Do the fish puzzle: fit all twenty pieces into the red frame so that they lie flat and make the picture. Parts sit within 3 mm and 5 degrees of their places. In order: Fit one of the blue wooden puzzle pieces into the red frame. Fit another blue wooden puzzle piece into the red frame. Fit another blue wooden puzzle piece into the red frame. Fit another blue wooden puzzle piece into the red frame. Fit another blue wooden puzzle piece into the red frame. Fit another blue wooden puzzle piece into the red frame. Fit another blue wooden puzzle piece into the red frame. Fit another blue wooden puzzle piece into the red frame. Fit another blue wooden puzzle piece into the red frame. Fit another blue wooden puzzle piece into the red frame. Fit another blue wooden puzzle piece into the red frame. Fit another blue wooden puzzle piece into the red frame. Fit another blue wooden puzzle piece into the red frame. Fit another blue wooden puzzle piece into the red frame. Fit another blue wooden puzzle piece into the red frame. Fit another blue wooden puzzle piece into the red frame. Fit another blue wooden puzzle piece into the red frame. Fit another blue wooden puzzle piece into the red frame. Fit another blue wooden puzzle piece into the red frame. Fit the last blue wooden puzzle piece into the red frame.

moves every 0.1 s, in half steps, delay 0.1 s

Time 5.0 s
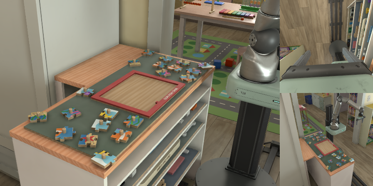C528 R632601469500600500414500551110e630510554

hold
B501500498
B502500493
B504500487
B506500480
B508500473
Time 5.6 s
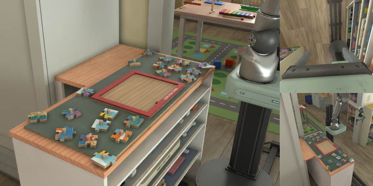C528 R628601468500600500415500553110e629510553

B510500467
B512501461
B514502455
B516502450
B518502445
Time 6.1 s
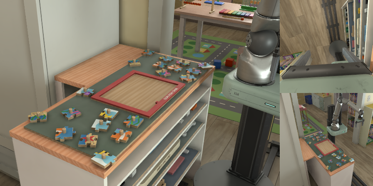C528 R608601464500600500424500565110e622510548

B520504440
B522506435
B524507431
B526509428
B527511425
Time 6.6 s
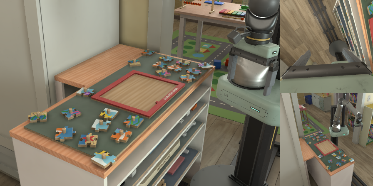C528 R574601462500600500443500582110e609510540

B527513422
B527515420
B527518419
B526520418
B525521418
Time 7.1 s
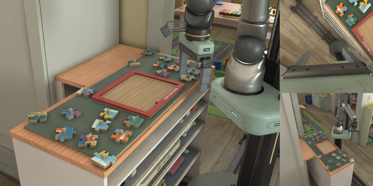C528 R532601467500600500473500596110e590510529

B524522418
B522524419
B520525420
B518525422
B515525424
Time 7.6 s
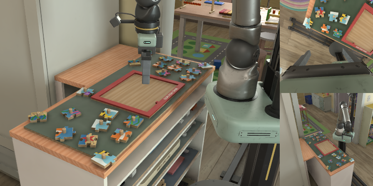C528 R504601479500600500501500600110e578510523

B513524427
B511523430
B508522434
B507520438
B506518443
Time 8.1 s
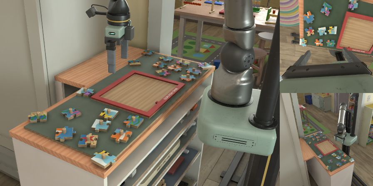C528 R484601497500600500531500595110e566510517

B503517448
B502515453
B502513459
B501511465
B501508471
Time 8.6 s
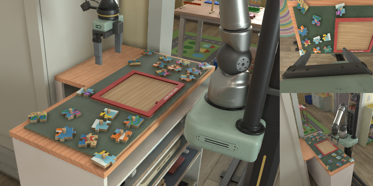C528 R477601509500600500546500589110e562510516

B501506478
B500505484
B500503491
hold
hold
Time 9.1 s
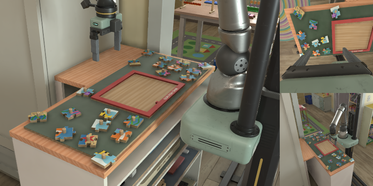C528 R475601515500600500551500586110e560510515

hold
hold
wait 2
R500506500
R500518500e500518500
R500534500e500536500
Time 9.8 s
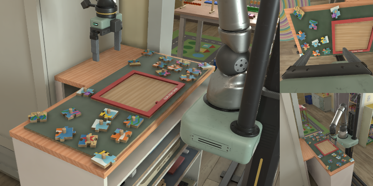C528 R475602515500600500551500586110e560512515

R500546500e500544500
R500550500e498542500
R500546500e498540500
R500540500e500540500
R500538500e500540500
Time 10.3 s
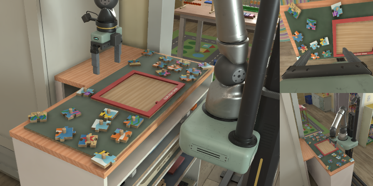C528 R475613515500600500551500586110e560521515

R500538500e500540500
R500540500e500540500
R500538500e502540500
R500526500e506538500
R500512500e504522502
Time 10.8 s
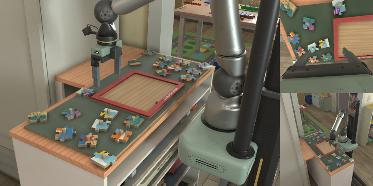C528 R475624515500600500551500586110e560533515

R500502500
hold
hold
hold
R508502508500498500460
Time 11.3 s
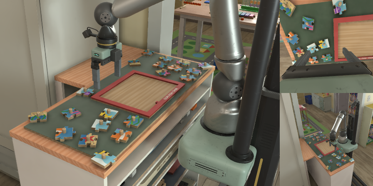C528 R475626515500600500551500586110e560535515

R517504517500496500460
R532506534500492500460
R549508551500488500460
R566510568500486500500
R575514580500484500500
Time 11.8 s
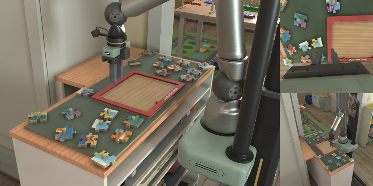C528 R487628526500600500543500590030e570534519

R579514585500480500500
R581514585500480500500
R581514585502482498500
R581514585502482498500
R579514583500480500500
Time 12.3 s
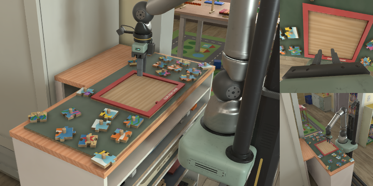C528 R509632550500600500526500597030e586533522

R579512583500480500500e543504509
R581512585502482498500
R581514585502482498500
R579514585502482500500
R579514585500480500500
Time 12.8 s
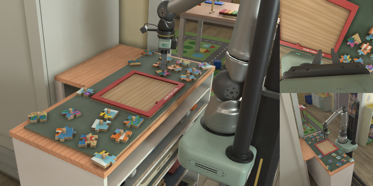C528 R532635573499600500508500600030e595534523

R581514585500480498500
R581514587502482498500
R579514587502482500500
R579514587502480500500
R579514587502480498500
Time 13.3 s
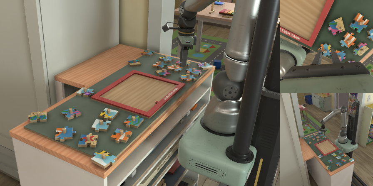C528 R553639594499600499491501600030e590533525

R579512587502482498500
R579512587502482500500
R579514587502482500500
R569520576502484498500e433532582
R556524561500486498500e460530574
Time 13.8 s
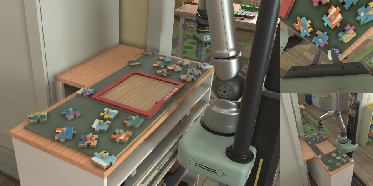C528 R577644619500600500473500596030e559539543

R539524542500490500500e479524557
R524524527
R509518512502498500500
R502512504
hold
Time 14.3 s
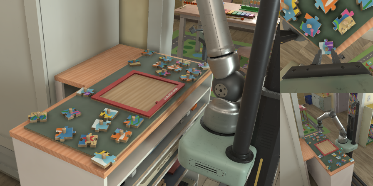C528 R583649625500600500468500595030e556543553

hold
R500500500
hold
R500502500
R498510500
R496520500
R498518500
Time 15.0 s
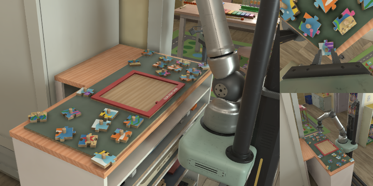C528 R582652625500600500469500595030e555544554

R500512500
R500506500
hold
hold
R500500500502500500470
hold
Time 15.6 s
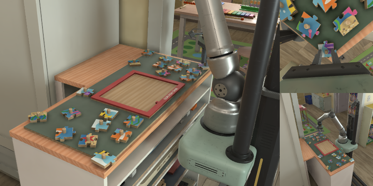C528 R582653625500600500468500595030e555544555

R500500500500500500500
hold
hold
hold
R498482500
R496466496500504500500
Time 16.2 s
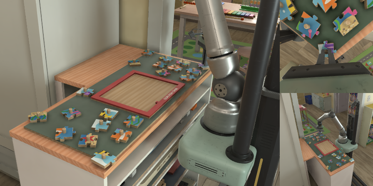C528 R582653625500600500468500595011e555544555

R485456487500512500500
R467456476500522500500e501482450
R445466459500536500500
R429480444498546500500
R418490435498552500500
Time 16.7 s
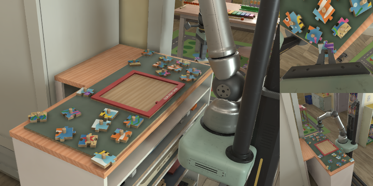C528 R573642618500600501490499600011e557538539

R412498431500556500500e534480436
R410500431500556500500e543484445
R412500433498556500500e554486463
R408500431498556500500e563488480
R406500430500558502500
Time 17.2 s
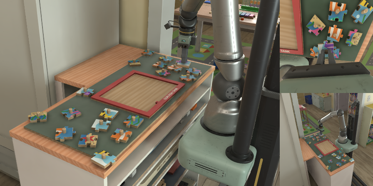C528 R551642602501600500537499593011e566535527

R404500428500560502500
R405500426498562500500
R405498426498562500500
R404498428500560502500
R404500428500560502500e448506463
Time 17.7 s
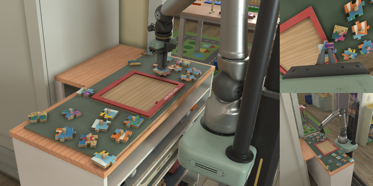C528 R524642582501600500581499559011e573533525

R403500426500560500500
R403500426500560500500
R406500428500560502500
R406500428500560502500
R406500428498560502500e430532430
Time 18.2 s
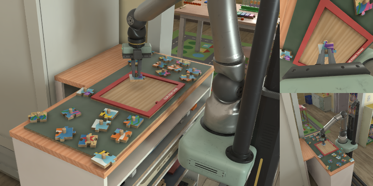C528 R495642559501600500600499499011e553538508

R412506435498556502500
R425510444500550500500
R445514459500540500500
R464520472500530502500
R481520487500518502500
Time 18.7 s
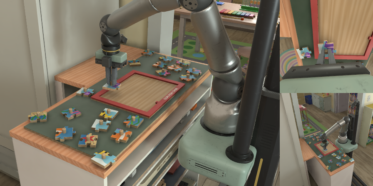C528 R475644544501600500589499454011e538547494

R492520494500508500500
R498516500
R500510500
hold
hold
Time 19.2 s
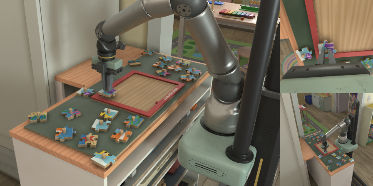C528 R473648543500600500586500449011e536549493

R502502502
R504506502
R504512500
R502516500
R500514500
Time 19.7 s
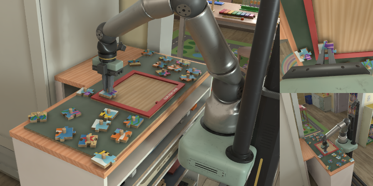C528 R473650543500600500586500449011e535549493

R500508500
R500504500
hold
hold
R500500500500500500519
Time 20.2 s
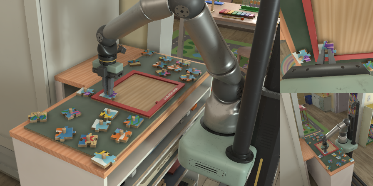C528 R473652543500600500586500449011e534550493

hold
hold
hold
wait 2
R498484500500496500500
R494470500500490500500
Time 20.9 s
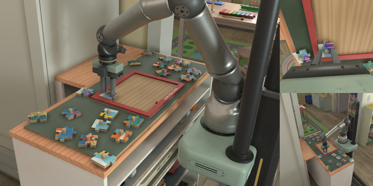C528 R473651543500600500587500450030e535549493

R484466505500478500500
R473470510500462500500
R459480514500442500500
R447490517500426500500e468512528
R439498520500420500500e460520528
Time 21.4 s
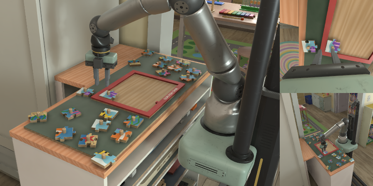C528 R466644546500600500599500485030e534548497

R439500520498420500500e458522533
R445506519498434500500e462522528
R455512515500450502500e467520522
R471518510500466502500
R482520505500480500500
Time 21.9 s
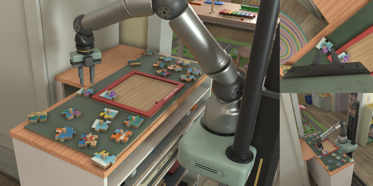C528 R451646551500600500588500547030e522555506

R490516503
R496512500
R500506500500500502500
hold
hold
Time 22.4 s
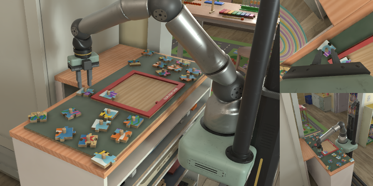C528 R449649551500600500586500551030e520557506

hold
R500512500
R502522502
R500522502
R500514500
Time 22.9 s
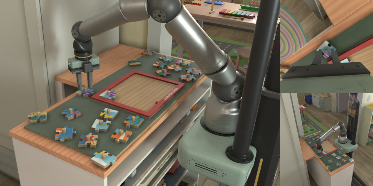C528 R450652551500600500586500551030e520557506

hold
R500502500
R500500500500500500470
hold
hold
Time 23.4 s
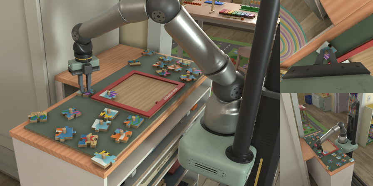C528 R449654551500600500586500551011e519558506

hold
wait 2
R502484500
R506466502
R522456503500504500500
R540456506500510500500
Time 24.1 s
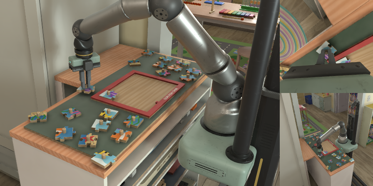C528 R451649551500600500586500550011e521556507

R569464508500514500500
R591480511500516498500e566456498
R595496512500518498500e564460500
R587508511500516498500e556468505
R565516508500512500500
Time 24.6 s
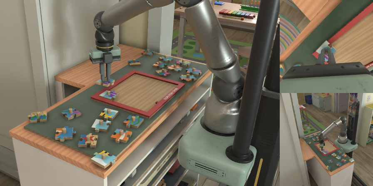C528 R474643554500600500593500536011e540543507

R540522506500510500500
R520522505
R508518502500502498500
R502512500
R500508500
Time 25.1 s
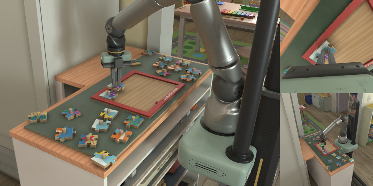C528 R480648555500600500595500531011e542542508

R500504500
hold
hold
R500502500500500502500
R500506500
R500510500
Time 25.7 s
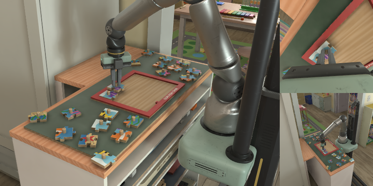C528 R480649555500600500595500531011e541543508

R498516500
R500514500
R500508500
hold
hold
